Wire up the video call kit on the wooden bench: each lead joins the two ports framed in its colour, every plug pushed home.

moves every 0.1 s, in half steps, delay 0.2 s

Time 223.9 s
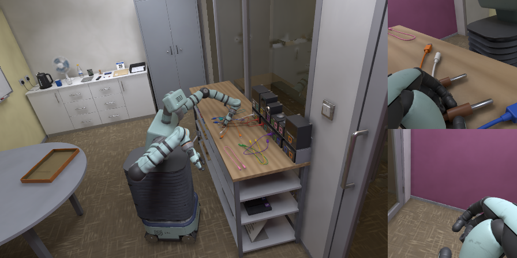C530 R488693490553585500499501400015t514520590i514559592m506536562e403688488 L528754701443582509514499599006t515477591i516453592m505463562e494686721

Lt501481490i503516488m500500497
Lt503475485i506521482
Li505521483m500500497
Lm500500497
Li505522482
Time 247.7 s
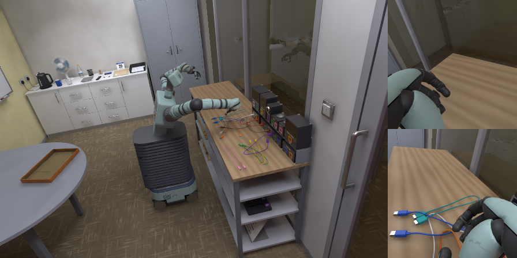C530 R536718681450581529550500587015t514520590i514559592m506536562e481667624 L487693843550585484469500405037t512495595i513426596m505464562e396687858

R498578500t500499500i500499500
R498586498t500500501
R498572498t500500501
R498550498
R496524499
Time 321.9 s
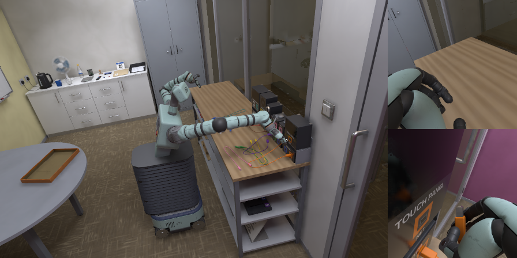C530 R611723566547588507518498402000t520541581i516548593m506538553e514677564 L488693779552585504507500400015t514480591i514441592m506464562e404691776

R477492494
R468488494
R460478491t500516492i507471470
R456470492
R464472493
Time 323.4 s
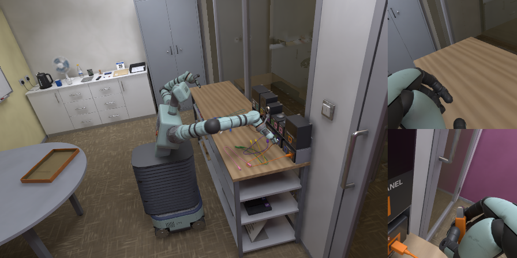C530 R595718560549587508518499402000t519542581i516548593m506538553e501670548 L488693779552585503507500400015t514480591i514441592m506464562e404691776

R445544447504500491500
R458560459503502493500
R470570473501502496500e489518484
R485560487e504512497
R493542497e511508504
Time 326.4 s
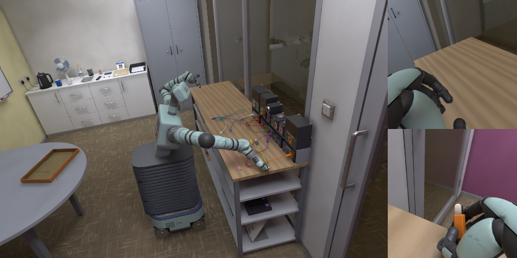C530 R579753545557581511518500402000t521539581i516551595m507539553e493682533 L488693779552585504507500400015t514480591i514441592m506464562e404690776

R498494500t493466507i497520494m499498506
R498492500t493479504i497514497m499499507
Rt497492500i499505500m500500504
R498494500t499501500i500498502m500500502
R498494500
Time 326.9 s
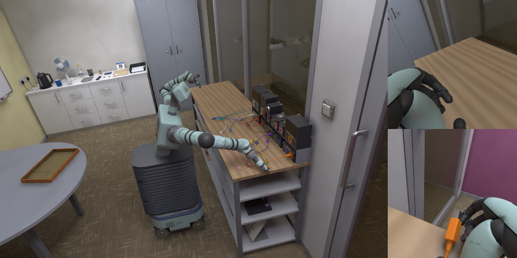C530 R579752545557581510518500402033t513508591i513572589m505536561e492682533 L488693779552585504507500400015t514480591i514441592m506464562e404690776

R498494500
R498488498
R496482499
R486476499
R475470495
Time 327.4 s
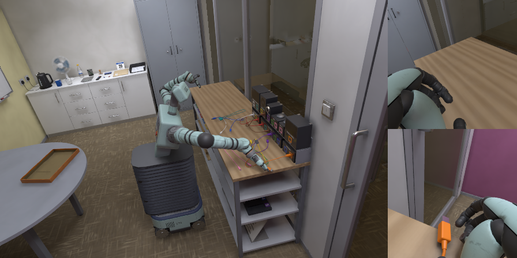C530 R579750545557581510518500402030t513510591i513569591m505536562e492681533 L488693779552585504507500400015t514480591i514441592m506464562e404690776

R462468493
R456468492
R462476493
R473484495
R485490497
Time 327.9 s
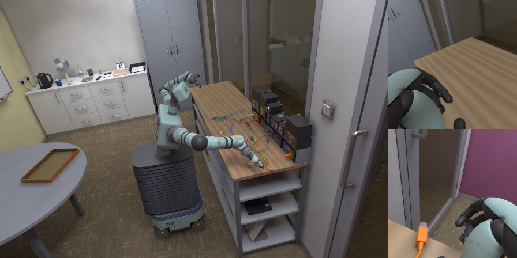C530 R570743544558581510518500402030t513510591i513569591m505536562e483681527 L488693779552585504507500400015t514480591i514441592m506464562e404690776

hold
hold
R498496502502516500500t500501500i500497500
R501496504504532499500t501507499i501492500
R506498511506544501500t501507500i501495500
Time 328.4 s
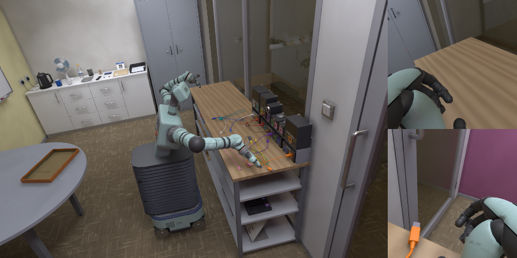C530 R568742543558581510517500401030t513510591i513569591m505536562e479681525 L488693779552585504507500400015t514480591i514441592m506464562e404690776

R513498516506552501500i501495500
R516496519506554499500t500502500i500496500
R517496523506556499500
R519496523506556499500t500501500
R519496523506554497500t500502500i500499500
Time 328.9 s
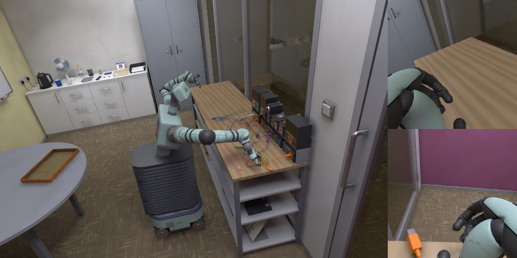C530 R571741546557581488471506404019t514517591i514560592m505536562e494678536 L488693779552585504507500400015t514480591i514441592m506464562e404690776

R516498521504554497500t500501499i500498499
R516496519503552495500t500507498i501492497m500500498
R510496512503542495500t500501500i500498500m500500501
R503498504504528497500i499502501m500500501
R498498500502514500500
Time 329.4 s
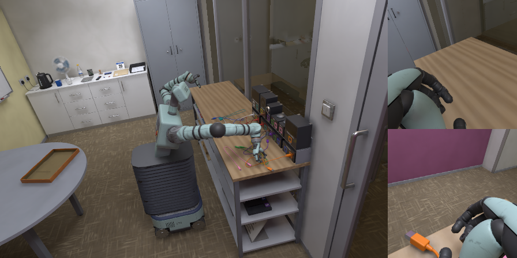C530 R576741552547581464428511431012t514521590i515555590m505536561e510679554 L488693779552585504507500400015t514480591i514441592m506464562e404690776

hold
Ri500501500
hold
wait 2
R497496496
hold
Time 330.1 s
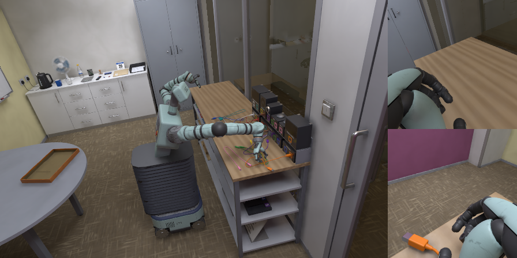C530 R576741552544581461422512439015t514520591i514559591m505536562e512680557 L488693779552585504507500400015t514480591i514441592m506464562e404690776

hold
R498498498
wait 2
R506506489502500498500
R514516479503500495500
R521522472505500493500
R522526467505500493500
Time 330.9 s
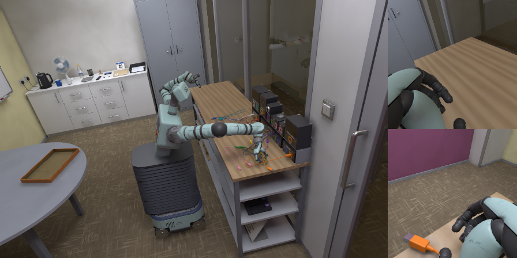C530 R577742551544581461422513439015t514520591i514559591m505536562e512681557 L488693779552585504507500400015t514480591i514441592m506464562e404690776

R519528470505500493500
R512528479
R506524489502500498500
R501518496
R498510498
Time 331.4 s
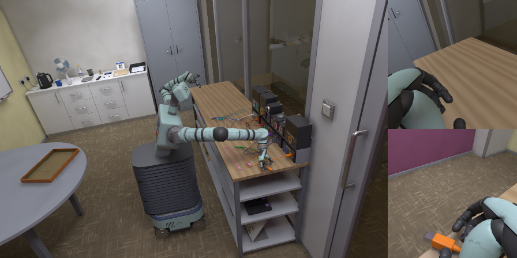C530 R583750544548580464423519440015t514520591i514559591m505536562e514688556 L488693779552585504507500400015t514480591i514441592m506464562e404690776

R498504498
hold
hold
hold
Ri499502502
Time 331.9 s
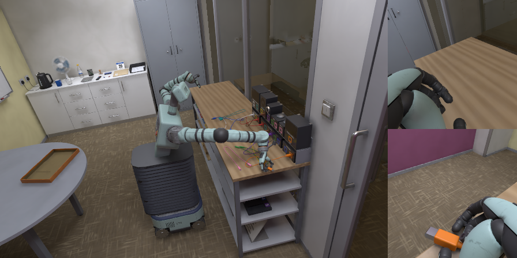C530 R583753543549580464423520440015t514520591i515558591m505536562e514690556 L488693779552585504507500400015t514480591i514441592m506464562e404690776

Rt501505500i500496501
hold
R500502500i500496501
Rt500503500i500496501
Rt500502500i500496501
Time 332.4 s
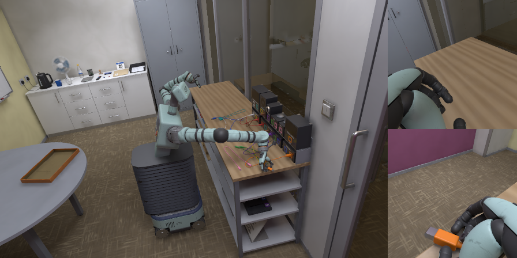C530 R583753543548580464423520440012t514522591i515556591m505536562e514690556 L488693779552585504507500400015t514480591i514441592m506464562e404690776

Rt500502500i500496501
Rt500498500i501495500
Rt501511494i502489494m500500499
Rt504524485i505480484m500500497
Rt505531476i507475475
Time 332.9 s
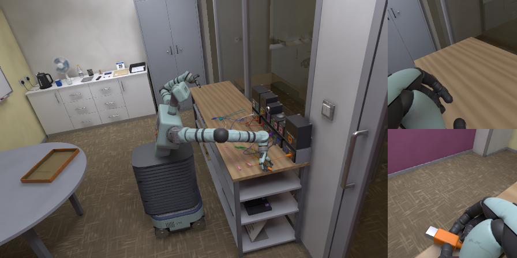C530 R583753543548580464423520440006t514525591i515550592m505536562e514690556 L488693779552585504507500400015t514480591i514441592m506464562e404690776

Ri507475475m500500497
Rt505532474i508473474m500500497
Ri507473473
Rt504531473m500500497
hold
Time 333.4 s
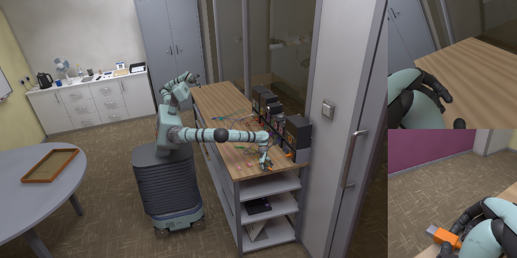C530 R584753543548580464423520440004t516527591i515549592m505537558e514690556 L488693779552585504507500400015t514480591i514441592m506464562e404690776

hold
R498492498i508472472m500500498
R496482499
R493466503t503528476i507472473m500500498
R490454510t503525480i507473477m500500498
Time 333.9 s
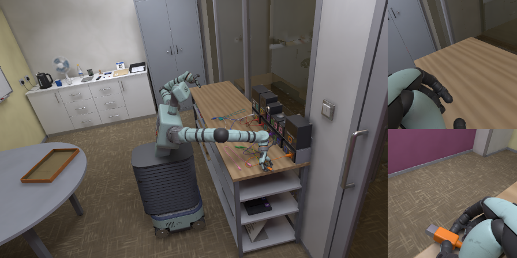C530 R584753543548580464423520440003t516528591i515551592m505537555e514690556 L488693779552585504507500400015t514480591i514441592m506464562e404690776

R486450513t502522483i506476481m500500498
R488452512t501519487i505479485m500501498
R493470505t500515491i504482489
R496490501m500501499
hold
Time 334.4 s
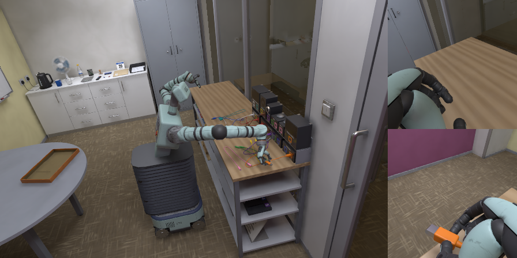C530 R581742546549580464423520439003t516528591i515550592m505537552e512683555 L488693779552585504507500400015t514480591i514441592m506464562e404690776

hold
R500494500498484502500
R503490504497466505500i504484489m500500501
R517474515495454505500
R533458526493446505500
